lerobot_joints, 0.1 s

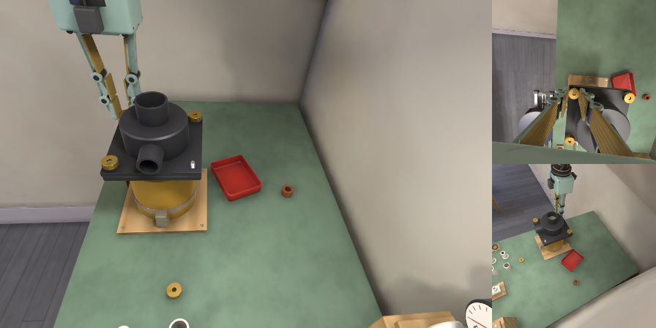R joints 28 44 89 -2 48 -23, 780 -408 227, -3 -1 -100, -6 -100 1, 26. Torso joints 166. Camera 250 -584 581, 70 -14 -70, -10 -99 9
{"j1.pos": 28.0, "j2.pos": 43.9, "j3.pos": 88.7, "j4.pos": -1.9, "j5.pos": 48.4, "j6.pos": -23.4, "grip.pos": 15, "t1.pos": 165.6}

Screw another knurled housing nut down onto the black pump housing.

{"j1.pos": 27.9, "j2.pos": 43.7, "j3.pos": 89.1, "j4.pos": -2.2, "j5.pos": 47.9, "j6.pos": -2.6, "grip.pos": 0, "t1.pos": 165.6}
